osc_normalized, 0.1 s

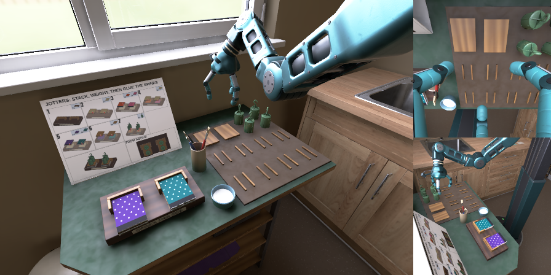R 596 108 225, -2 -1 -100, -17 -99 1, 94, tips 0 -56 152, 47 27 152, -48 27 152. Base. Camera -103 266 551, 80 -10 -59, -14 -99 -2

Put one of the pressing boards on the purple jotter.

[0.047, -0.049, 0.011, 0.000, 0.000, 0.000, -0.27, 0.000, 0.000, 0.000, 0.000, 0.000, 0.000, 0.000, 0.000, 0.000, 0.000, 0.000, 0.000]
